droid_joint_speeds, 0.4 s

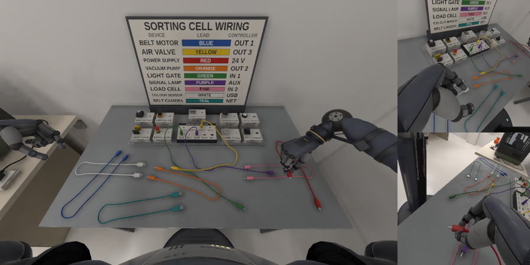R joints 42 73 -53 97 121 -91 -74, 354 -336 920, -35 4 -94, -12 99 9, 2, tips 16 34 125, 16 58 126, 7 45 64, -10 43 56, -22 42 51. L joints 43 107 -54 101 150 -72 -16, 340 410 1081, -41 -64 -65, -91 35 23, 16, tips 15 -25 125, 15 -68 125, 6 -43 75, -10 -40 66, -22 -39 60. Torso joints 711. Base. Head 0 50. Camera 126 0 1418, 64 0 -77, 0 -100 0

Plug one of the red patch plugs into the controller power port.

[0.20, -0.43, 0.19, 0.05, -0.23, 0.26, -0.26, 1.00, 0.000, 0.009, -0.003, 0.001, -0.008, -0.005, 0.000, 0.000, 0.000, -0.002, 0.002, -0.003, 0.000, 0.000, 0.000, 0.00, 0.00, 0.00, 0.00, 0.00, 0.00, 0.00, 0.84, 0.000, 0.000, 0.000, 0.000, 0.000, 0.000, 0.000, 0.000, 0.000, 0.000, 0.000, 0.000, 0.000, 0.000, 0.000, 0.000, 0.000, 0.000, 0.000, 0.00, 0.00]
